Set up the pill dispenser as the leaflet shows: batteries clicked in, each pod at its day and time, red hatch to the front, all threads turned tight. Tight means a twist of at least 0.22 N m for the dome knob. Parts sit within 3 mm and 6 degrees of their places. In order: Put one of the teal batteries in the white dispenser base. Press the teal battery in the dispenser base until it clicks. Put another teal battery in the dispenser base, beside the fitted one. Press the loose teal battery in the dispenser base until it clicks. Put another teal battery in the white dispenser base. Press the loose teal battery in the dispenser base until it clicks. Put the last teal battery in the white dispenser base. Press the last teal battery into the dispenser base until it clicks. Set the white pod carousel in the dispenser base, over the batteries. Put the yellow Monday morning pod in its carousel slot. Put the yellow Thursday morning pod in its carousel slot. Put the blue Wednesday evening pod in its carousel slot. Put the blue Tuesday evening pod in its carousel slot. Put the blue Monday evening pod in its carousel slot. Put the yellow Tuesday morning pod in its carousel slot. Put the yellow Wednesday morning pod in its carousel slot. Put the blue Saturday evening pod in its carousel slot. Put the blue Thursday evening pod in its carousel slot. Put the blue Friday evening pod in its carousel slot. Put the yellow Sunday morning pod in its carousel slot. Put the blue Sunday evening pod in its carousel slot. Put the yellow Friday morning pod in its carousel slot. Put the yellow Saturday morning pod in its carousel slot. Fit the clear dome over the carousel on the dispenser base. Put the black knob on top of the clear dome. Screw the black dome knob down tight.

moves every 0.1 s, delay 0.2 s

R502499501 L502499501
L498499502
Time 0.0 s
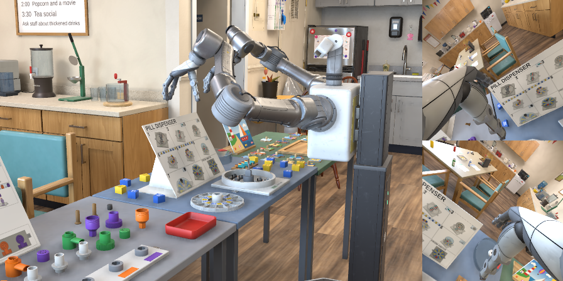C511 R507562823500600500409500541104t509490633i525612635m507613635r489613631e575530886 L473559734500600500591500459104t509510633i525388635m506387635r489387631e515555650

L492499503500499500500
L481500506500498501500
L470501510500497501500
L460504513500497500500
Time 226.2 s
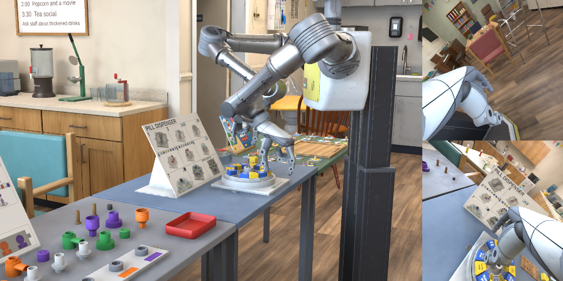C511 R530602739500600500407500536035t513516634i516586635m507547580r489543571e500508776 L549602631501600500410500543036t513485634i516414635m507453580r489457571e565504590

R503492514500510500500e499497508
R506491530500523500500e499492511
R508491544500535501500e498487516
R510494553500543500500e497491529
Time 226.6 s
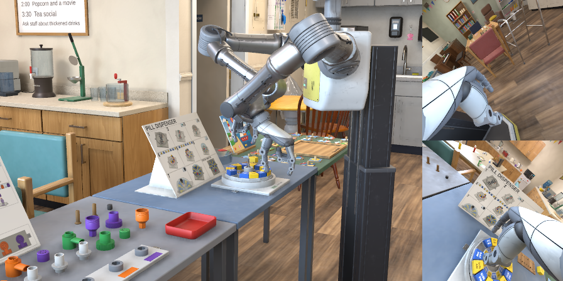C511 R531600743500600500411500546036t513515634i516586635m507547580r489543571e500507778 L549602632501600500410500543036t513485634i516414635m507453580r489457571e565504590

R511498557500547500500e496501545
R511500560501548500500
R510500560501548499500
R511500559501548499500
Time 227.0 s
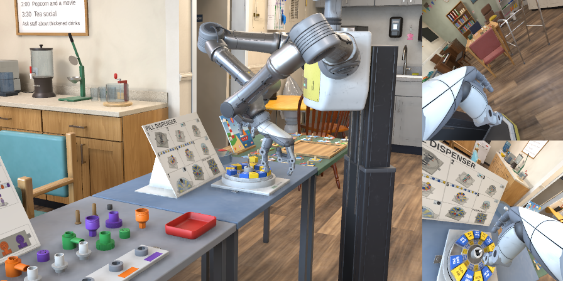C511 R535598765499600499456500590036t513515634i516586635m507547580r489543571e499505790 L549602631501600500410500543036t513485634i516414635m507453580r489457571e565504590

R511500560501548499500
R511500559500548499500
R511500559500548500500
R512502559501548500500
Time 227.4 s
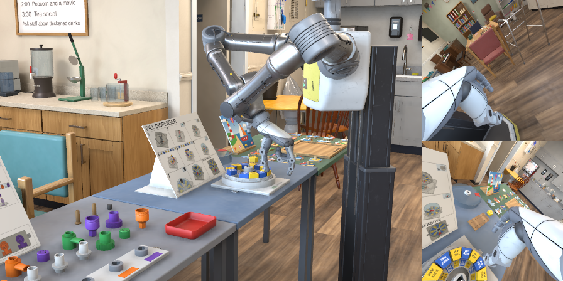C511 R539598790500600500524500597036t513515634i516586635m507547580r489543571e504507824 L549602632501600500410500543036t513485634i516414635m507453580r489457571e565504590

R512505559500548499500
R511514558500547499500
R510525558500547500500
R510535558501547500500
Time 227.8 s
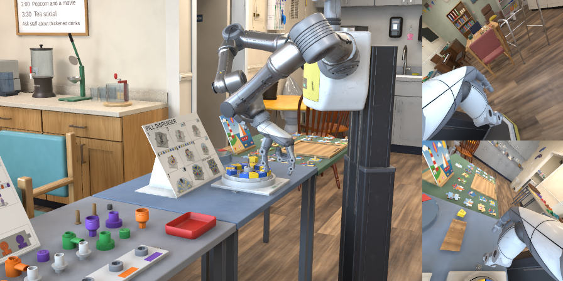C511 R543600815500600499582500557036t513515634i516586635m507547580r489543571e528504862 L549602632501600500410500543036t513485634i516414635m507453580r489457571e565504590

R510542558500547500500
R511547557500547501500
R511548557500546501500
R510545554500544501500
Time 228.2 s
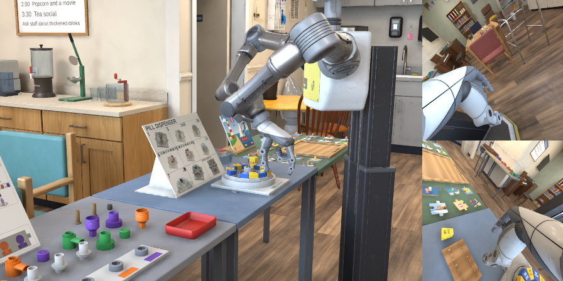C511 R548619842501600500598499481036t513515634i516586635m507547580r489543571e560506883 L549602632501600500410500543036t513485634i516414635m507453580r489457571e565504590

R509540549500540502500e517512507
R506531535500528502500
R503520519500516502500
R501509505
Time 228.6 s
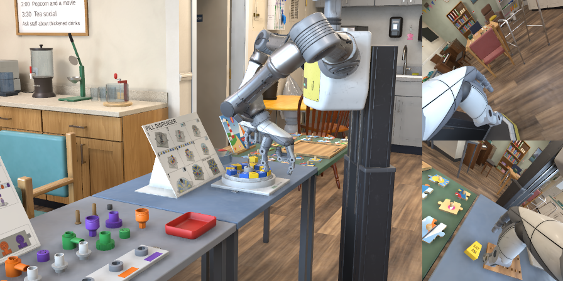C511 R552635862502600500575499434036t513515634i516586635m507547580r489543571e568510886 L549602632501600500410500543036t513485634i516414635m507453580r489457571e565504590

R501502499500501501500
hold
hold
hold
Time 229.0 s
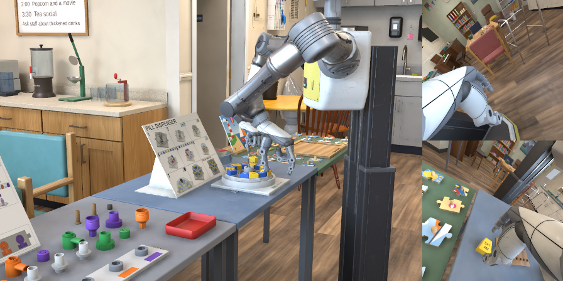C511 R552638865501600500569499427036t513515634i516586635m507547580r489543571e569513887 L549602632501600500410501543036t513485634i516414635m507453580r489457571e565504591

hold
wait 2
R500499497
R500499496
hold
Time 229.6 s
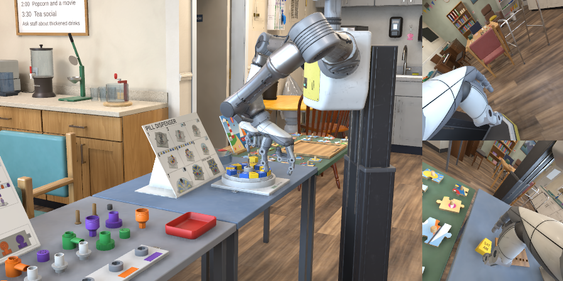C511 R552638865500600500569500428036t513515634i516586635m507547580r489543571e569513887 L549602632501600500410501543036t513485634i516414635m507453580r489457571e565504591

hold
R501500500t500499500
R501505499501501501500t500503500i500496500
R501511499t501506500i500493500
R500514499500501500500t502509500i500490500
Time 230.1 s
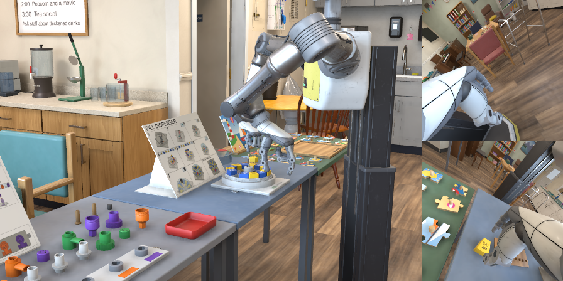C511 R552638864500600500569500428036t513515634i516586635m507547580r489543571e569513887 L549602632501600500410501543036t513485634i516414635m507453580r489457571e565504590

R500514500500501500500t502510500i500489500
R501511500t501509500i500495500
R501506500t501507500i500495500
Rt499499500
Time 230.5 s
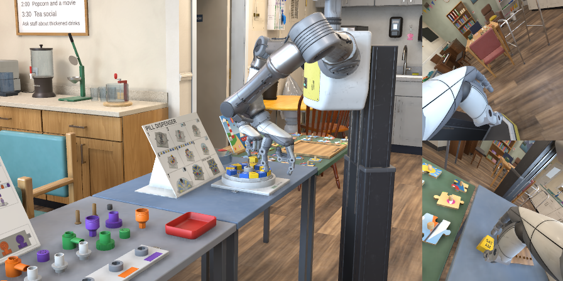C511 R552644864500600500568500426023t514523634i516576635m507547580r489543571e567517886 L549602632501600500410501543036t513485634i516414635m507453580r489457571e565504590

R501500499t499502499i501491498m500500498r500500498
Rt500507498i502487497m500500496r500500497
Rt500510498i501490497r500500497
Rt501513497i501490497m500500497r500500497
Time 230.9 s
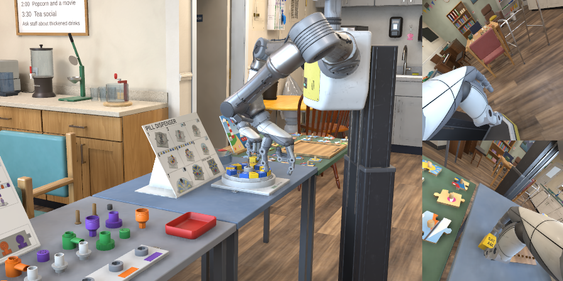C511 R552646864500600500568500426019t514525634i516573635m507547580r489543571e566519886 L549602632501600500410501543036t513485634i516414635m507453580r489457571e565504590

R501498500t501513498i501490498m500500497r500500497
R501491499t501513498m500500497r500500497
R500482495500498500500t501512498m500500497r500501497
R497470481500492500500t500511498i501488497m500500497r500501497
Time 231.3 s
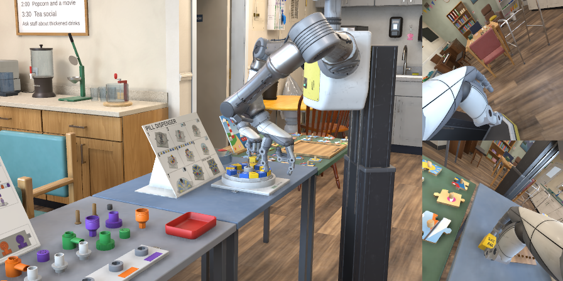C511 R552646864500600500568500426017t515526634i516571635m507547575r489543566e567518886 L549602632501600500410501543036t513485634i516414635m507453580r489457571e565504590

R493459466500485500500t500510498m500500497r500501497
R488453449500478500500t501511498m500500497r500501497
R486452438500474499500t500511497i502488497m500500497
R485457434500472499500t500511497m500501498r500501498e464494485
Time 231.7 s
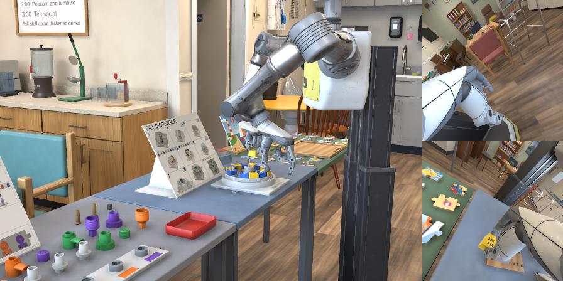C511 R550634857499600500576501435017t515526634i516572635m507547571r489544563e567511886 L549602632501600500410501543036t513485634i516414635m507453580r489457571e565504590

R485465433500470499500t500511497m500501498r500502499e450501478
R485478433500470499500t500511498e437508469
R485490433500471499500t500511498e428515457
R485497433500471499500t500511498
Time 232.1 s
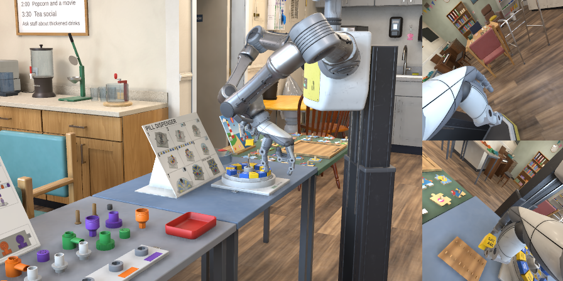C511 R542615827498600500597502475017t515526634i516571635m507548568r489546560e547508877 L549602632501600500410501543036t513485634i516414635m507453580r489457571e565504590

R485498432500471499500t500511498
R486498433500471499500t500511498
R486499433500471500500t500511498
R486500435499472500500t500511497e454511419
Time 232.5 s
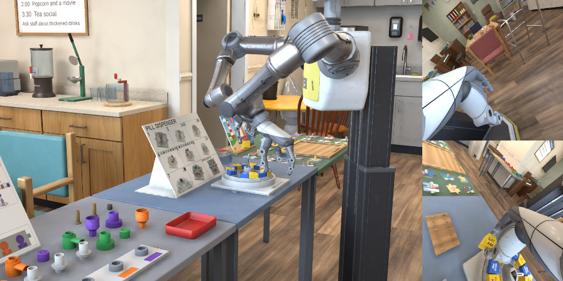C511 R536614802499600500599500513017t515526634i516571635m507548568r489547560e525514860 L548602632501600500410501543036t513485634i516414635m507453580r489457571e565504590

R486500435499472500500t500511497e463508417
R487503438499472501500t500511497e474512420
R488508443500474501500t500511498e483514426
R492519459499482501500t500511498e492518444
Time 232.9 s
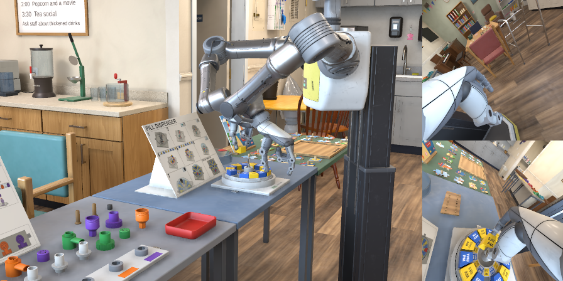C511 R529615770500600500582500557017t515526634i516571635m507548568r489547560e502521818 L549602632501600500410501543036t513485634i516414635m507453580r489457571e565504590

R496529478499490501500t500511498e498522467
R498528494t500511498e501520484
R500522501t500511498
R500512502t500510498
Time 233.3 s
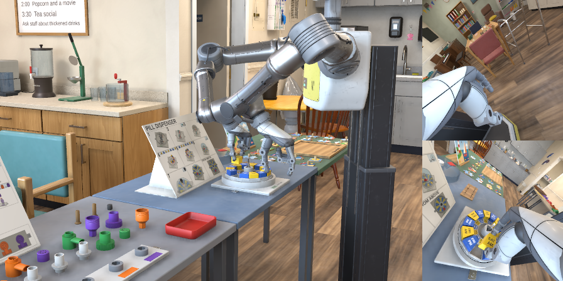C511 R525622754500600500567500574017t515527634i516571635m507548568r489547560e499527802 L549602631501600500410500543036t513485634i516414635m507453580r489457571e565504590

Rt500510498
Rt500510498
Rt500511498
Rt500511498
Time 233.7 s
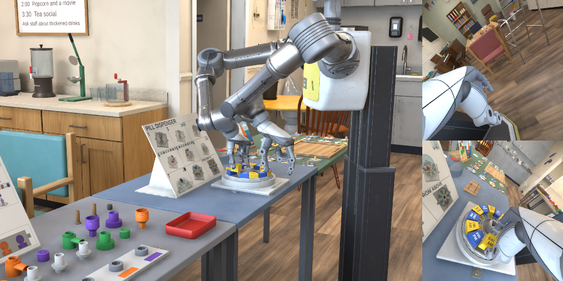C511 R525628754500600500567500575017t515527634i516571635m507548568r489547560e500531800 L549602632501600500410501543036t513485634i516414635m507453580r489457571e565504590

Rt500511498
Rt500510498
Rt500510497
Rt500510497
Rt500510498
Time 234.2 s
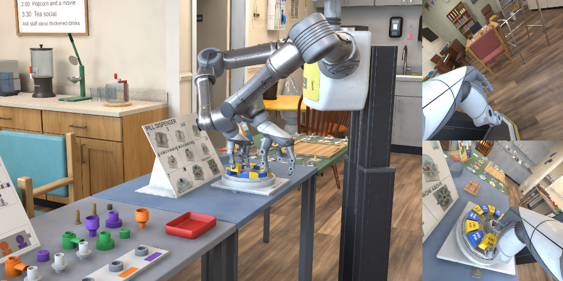C511 R525628754500600500567501575016t515527634i516571635m507548568r489547560e500531800 L549602632501600500410501543036t513485634i516414635m507453580r489457571e565504590

Rt500510498
Rt500510498
R502500502t500510498
R502500503t500510498
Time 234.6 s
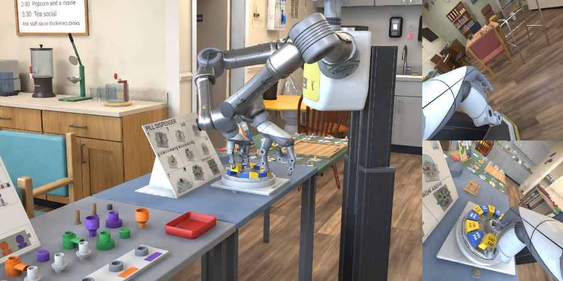C511 R525628754499600500567501575016t515527634i516570635m507548568r489547560e500531800 L549602632501600500410501543036t513485634i516414635m507453580r489457571e565504590

Rt500510498
R501499502t500510498
Rt500510498
Rt500510498
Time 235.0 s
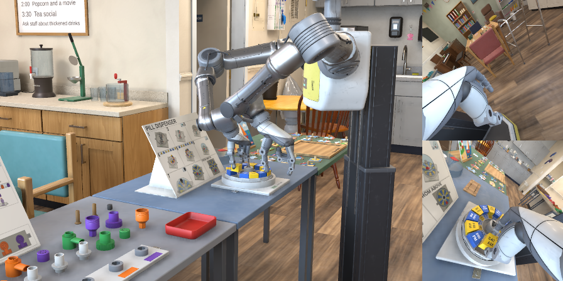C511 R525628755500600500567501575016t515527634i516570635m507548568r489547560e500531801 L549602632501600500410501543036t513485634i516414635m507453580r489457571e565504590

Rt499510498
R501501499t499510498
R501504498500500499500t499510498
R501508499t499510498
R500510500500501500500t499510498
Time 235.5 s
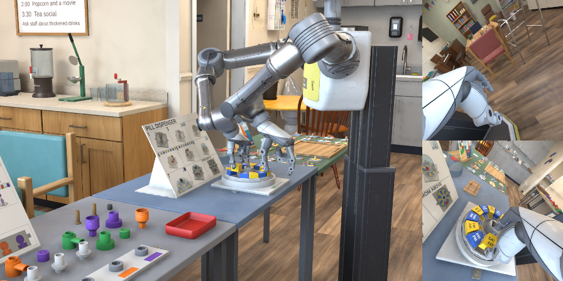C511 R525629754500600500567500575016t515527634i516570635m507548568r489547560e500532800 L549602632501600500410501543036t513485634i516414635m507453580r489457571e565504590

R501511501t499510498
R501510501t499510498
R501508501t499510498
R501505501t499510498
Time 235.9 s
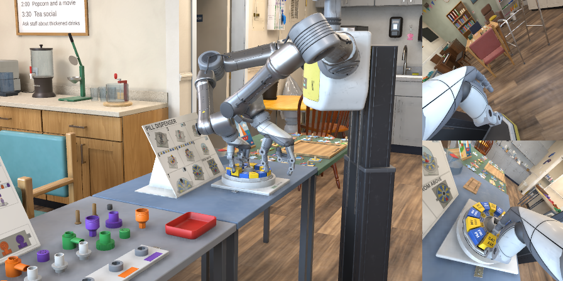C511 R525633754500600500567500574016t515527634i516570635m507548568r489547560e500534799 L549602632501600500410501543036t513485634i516414635m507453580r489457571e565504590

Rt499511497
Rt499511497
Rt499511497
Rt499511498
